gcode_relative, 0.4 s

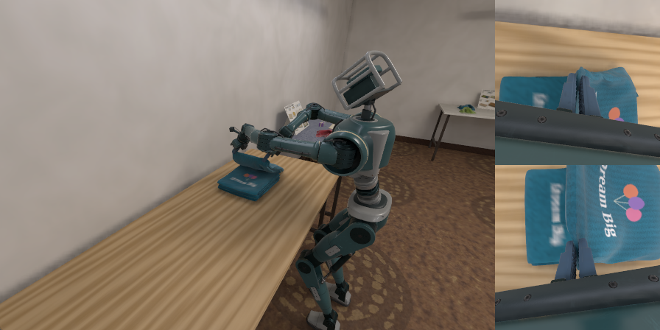R 497 53 962, 54 5 -84, 22 -97 8, 6. L 706 60 963, 57 -16 -81, -15 -99 9, 7. Base. Camera -148 1163 1530, 51 -74 -43, -82 -57 1

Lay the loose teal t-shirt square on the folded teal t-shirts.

T1 G91 G1 X-1.8 Y28.5 Z-24.0 A1.3 B1.5 C0.3 S5.1
T2 G91 G1 X-1.6 Y27.9 Z-24.2 A1.6 B1.1 C0.0 S5.3
